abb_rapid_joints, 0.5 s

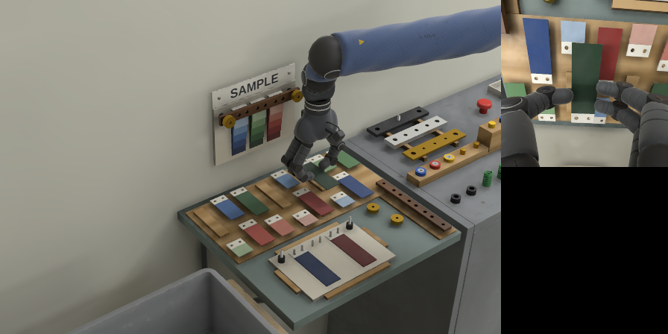R joints 134 26 -126 96 -73 37 69, 793 -176 60, 0 0 -100, 12 99 0, 32, tips 0 -28 158, 15 26 160, -15 26 160. Torso joints 429. Base. Camera -318 1038 1225, 61 -55 -57, -67 -74 0
MoveAbsJ [134.4,26.5,-126.3,95.9,-72.8,36.8,69.1], vmax, fine, tool0;
g_MoveTo 31.7;
Set_thumb [0.0,-28.1,158.5];
Set_index [15.2,26.0,160.0];
Set_middle [-15.2,26.3,159.6];
Set_torso [429.2];
Set_base [0.0,0.0,0.0];

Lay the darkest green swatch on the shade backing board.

MoveAbsJ [135.4,26.8,-119.0,108.5,-71.6,35.6,83.8], vmax, fine, tool0;
g_MoveTo 16.9;
Set_thumb [0.0,-26.0,156.9];
Set_index [15.2,23.9,159.3];
Set_middle [-15.2,24.4,159.0];
